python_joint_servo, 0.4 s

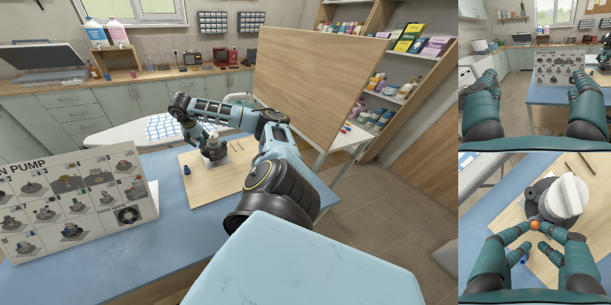R joints 37 78 -32 99 -118 100 6, 441 -519 987, 3 -32 -95, -99 -11 0, 12, tips 19 -14 131, 19 15 131, -19 13 130, -19 -13 130. L joints -7 27 63 131 109 -84 55, 369 362 1201, 78 -63 -7, -63 -77 -6, 112, tips 19 66 131, 19 -66 131, -19 -66 131, -19 66 131. Torso joints 716. Base. Head -65 42. Camera 87 -76 1423, 31 -67 -67, -91 -42 0
right.servo_j([0.652, 1.354, -0.558, 1.728, -2.059, 1.748, 0.111])
right.gripper.move(0.012)
right.move_thumb(0.019, -0.014, 0.131)
right.move_index(0.019, 0.015, 0.131)
right.move_middle(-0.019, 0.013, 0.130)
right.move_ring(-0.019, -0.013, 0.130)
left.servo_j([-0.123, 0.478, 1.107, 2.284, 1.905, -1.472, 0.965])
left.gripper.move(0.112)
left.move_thumb(0.019, 0.066, 0.131)
left.move_index(0.019, -0.066, 0.131)
left.move_middle(-0.019, -0.066, 0.131)
left.move_ring(-0.019, 0.066, 0.131)
torso.move(0.716)
base.move(0.000, 0.000, 0.000)
head.move(-1.141, 0.736)

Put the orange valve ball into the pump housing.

right.servo_j([0.625, 1.355, -0.569, 1.725, -2.060, 1.711, 0.122])
right.gripper.move(0.009)
right.move_thumb(0.019, -0.012, 0.131)
right.move_index(0.019, 0.013, 0.131)
right.move_middle(-0.019, 0.012, 0.131)
right.move_ring(-0.019, -0.012, 0.131)
